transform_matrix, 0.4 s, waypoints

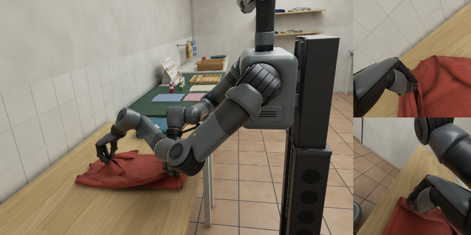R 363 135 64, -1 0 -100, 8 100 0, 0, tips 14 38 124, 24 49 125, 6 52 125, -13 48 121. L 674 72 77, 6 1 -100, -100 -6 -6, 0, tips 15 -41 123, 24 -52 125, 6 -51 126, -13 -48 121. Base. Camera 132 970 586, 23 -92 -33, -97 -22 -7
right matrix: -0.997 0.076 -0.005 0.363 0.076 0.997 0.004 0.135 0.005 0.004 -1.000 0.064; gripper: 0.000; thumb: 0.014 0.038 0.124; index: 0.024 0.049 0.125; middle: 0.006 0.052 0.125; ring: -0.013 0.048 0.121
left matrix: 0.060 -0.996 0.064 0.674 -0.998 -0.060 0.007 0.072 -0.003 -0.064 -0.998 0.077; gripper: 0.000; thumb: 0.015 -0.041 0.123; index: 0.024 -0.052 0.125; middle: 0.006 -0.051 0.126; ring: -0.013 -0.048 0.121
base: 0.000 0.000 0.000

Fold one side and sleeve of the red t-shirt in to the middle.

right matrix: -0.998 0.059 -0.005 0.364 0.059 0.998 0.005 0.121 0.005 0.005 -1.000 0.051; thumb: 0.022 0.075 0.104; index: 0.022 0.027 0.113; middle: 0.006 0.041 0.119; ring: -0.013 0.047 0.120
left matrix: 0.143 -0.987 0.070 0.680 -0.990 -0.142 0.016 0.050 -0.006 -0.072 -0.997 0.060; thumb: 0.022 -0.077 0.104; index: 0.022 -0.030 0.114; middle: 0.006 -0.038 0.119; ring: -0.012 -0.048 0.121
